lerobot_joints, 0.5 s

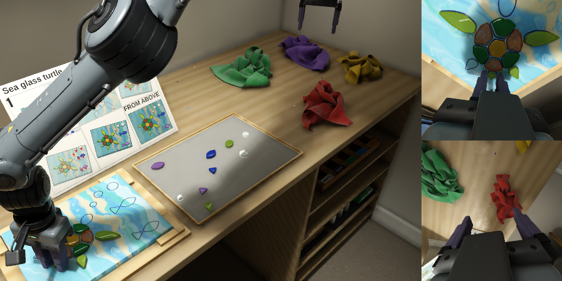R joints -50 -1 4 142 49 -92 17, 130 -320 255, 0 0 -100, -94 -34 0, 94. L joints -7 54 -14 47 -50 -12 -21, 211 652 44, 0 0 -100, -91 -41 0, 23. Torso joints 761. Base. Camera -329 829 708, 49 -63 -61, -79 -61 -1
{"right_j1.pos": -50.3, "right_j2.pos": -1.3, "right_j3.pos": 3.6, "right_j4.pos": 141.9, "right_j5.pos": 49.3, "right_j6.pos": -92.5, "right_j7.pos": 17.3, "right_grip.pos": 100, "left_j1.pos": -7.2, "left_j2.pos": 53.7, "left_j3.pos": -14.1, "left_j4.pos": 46.6, "left_j5.pos": -49.7, "left_j6.pos": -12.3, "left_j7.pos": -21.5, "left_grip.pos": 24, "t1.pos": 760.7, "forward.pos": 0.0, "left.pos": 0.0, "turn_left.pos": 0.0}

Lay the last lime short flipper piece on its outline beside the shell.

{"right_j1.pos": -50.3, "right_j2.pos": -1.4, "right_j3.pos": 3.7, "right_j4.pos": 141.9, "right_j5.pos": 49.4, "right_j6.pos": -92.5, "right_j7.pos": 17.2, "right_grip.pos": 100, "left_j1.pos": -14.1, "left_j2.pos": 56.1, "left_j3.pos": -10.0, "left_j4.pos": 55.8, "left_j5.pos": -50.6, "left_j6.pos": -13.8, "left_j7.pos": -14.7, "left_grip.pos": 24, "t1.pos": 760.6, "forward.pos": 0.1, "left.pos": -0.1, "turn_left.pos": 0.0}
